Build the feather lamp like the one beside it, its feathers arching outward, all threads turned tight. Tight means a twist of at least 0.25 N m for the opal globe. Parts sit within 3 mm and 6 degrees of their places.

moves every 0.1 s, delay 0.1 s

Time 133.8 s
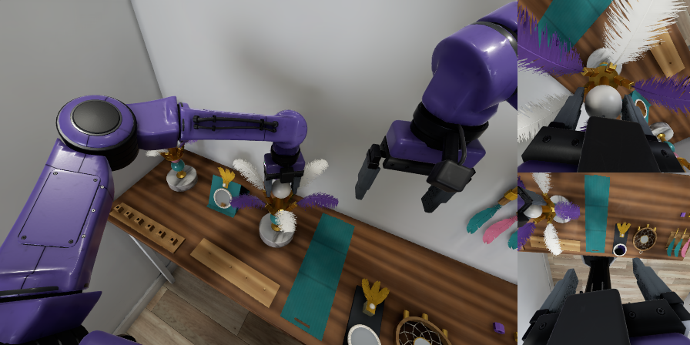C547 R555575309500600500597500476094e609524245 L516628354500600500406500465064e443550320

L500499500500432500500e510480492
L500499499500432500500
L499499499500432500500
L499500500500432500500e514481489
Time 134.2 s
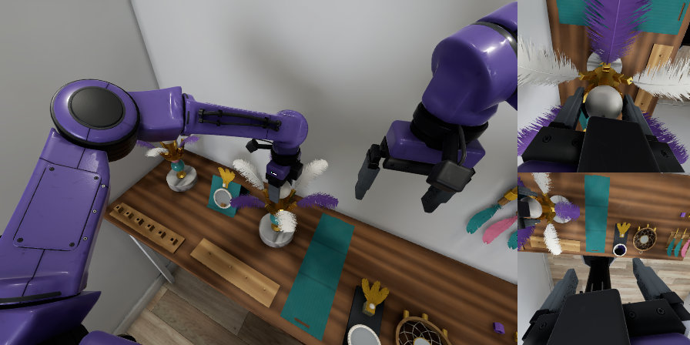C547 R555575309500600500597500476094e609524245 L516628354500600500462500407064e447543317

L500500500500432500500
L500500500500432500500
L500499500500432500500e518483487
L500499500500432500500
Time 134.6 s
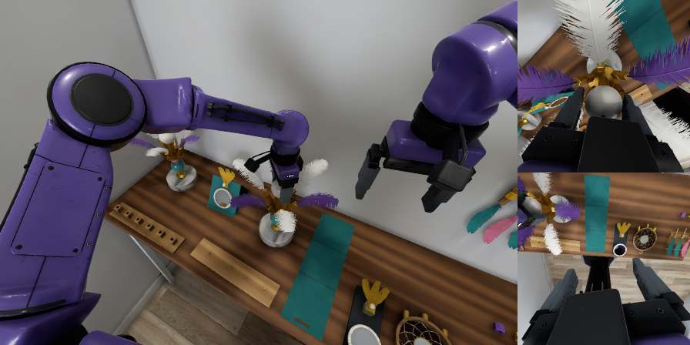C547 R555575309500600500597500476094e609524245 L516628354500600500543500410064e453536312

L500500500500432500500
L500500500500432500500e521487486
L500500500500432500500
L500499500500432500500
